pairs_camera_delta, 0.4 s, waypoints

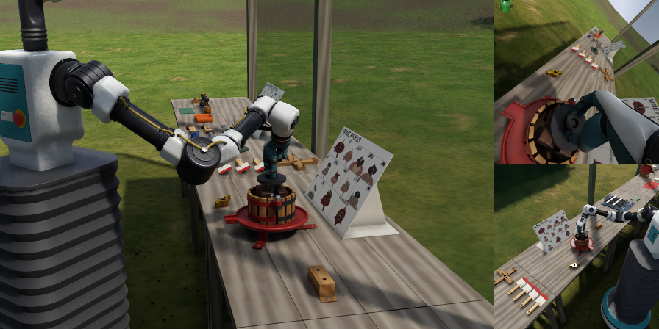R 77 25 1670, 1 96 28, -17 -27 95, 31, tips 16 23 125, 24 68 126, 7 68 126, -10 43 56, -22 42 51. Base. Camera 684, -1 -96 -28

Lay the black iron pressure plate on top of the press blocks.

position x=+0 y=+9 z=+3 grip=-15 thumb thumb_x=+2 thumb_y=+28 thumb_z=-9 index index_x=-2 index_y=-14 index_z=-4 middle middle_x=-1 middle_y=-15 middle_z=-6 ring ring_x=+0 ring_y=+0 ring_z=+0 little little_x=+0 little_y=+0 little_z=+0 | base forward=+0 left=+0 turn_left=+0.0
